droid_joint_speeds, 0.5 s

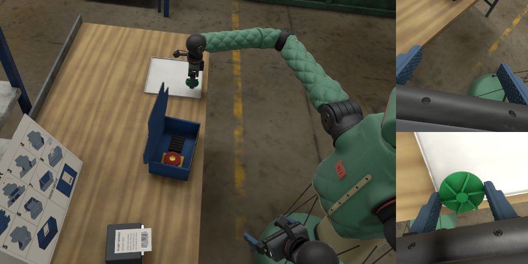R joints -10 87 20 109 91 -100 32, 586 -664 927, 0 0 -100, -23 -97 0, 63. L joints 107 70 -82 131 122 -58 -10, 561 173 1124, 17 -72 -68, -96 -28 5, 110. Torso joints 514. Base. Camera 917 520 2019, -21 -61 -76, -97 21 10

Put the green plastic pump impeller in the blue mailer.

[-0.18, 0.25, 0.03, 0.07, 0.19, 0.23, 0.20, 0.47, 0.00, 0.01, 0.00, 0.00, 0.00, 0.00, -0.01, 0.00, 0.001, 0.000, 0.000, 0.000]
